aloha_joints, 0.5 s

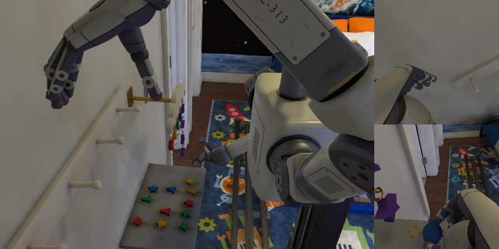R joints -40 33 1 101 149 58 -18, 275 -526 94, 64 -17 -75, -31 -95 -4, 16, tips 15 24 124, 15 66 125, 7 44 68, -9 40 60, -21 40 54. L joints 0 136 43 73 125 -96 15, 413 368 921, 0 0 -100, -100 0 0, 96, tips 15 12 123, 21 -106 124, 4 -106 125, -13 -107 122, -28 -104 102. Torso joints 941. Base. Camera 310 763 1120, 1 -85 -53, -100 -1 0
[-0.008, 2.374, 0.745, 1.272, 2.178, -1.668, 0.268, 1.00, 0.015, 0.012, 0.123, 0.021, -0.106, 0.124, 0.004, -0.106, 0.125, -0.013, -0.107, 0.122, -0.028, -0.104, 0.102, -0.691, 0.568, 0.018, 1.768, 2.603, 1.020, -0.322, 0.17, 0.015, 0.024, 0.124, 0.015, 0.066, 0.125, 0.007, 0.044, 0.068, -0.009, 0.040, 0.060, -0.021, 0.040, 0.054, 0.941, 0.000, 0.000, 0.000]

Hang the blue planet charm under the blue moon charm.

[-0.007, 2.374, 0.745, 1.271, 2.178, -1.670, 0.267, 1.00, 0.015, 0.012, 0.123, 0.021, -0.106, 0.124, 0.004, -0.106, 0.125, -0.013, -0.107, 0.122, -0.028, -0.104, 0.102, -0.859, 0.431, 0.122, 2.006, 2.233, 0.946, 0.034, 0.02, 0.016, 0.035, 0.121, 0.017, 0.056, 0.122, 0.007, 0.044, 0.064, -0.010, 0.041, 0.057, -0.021, 0.040, 0.052, 0.940, 0.000, 0.000, 0.000]
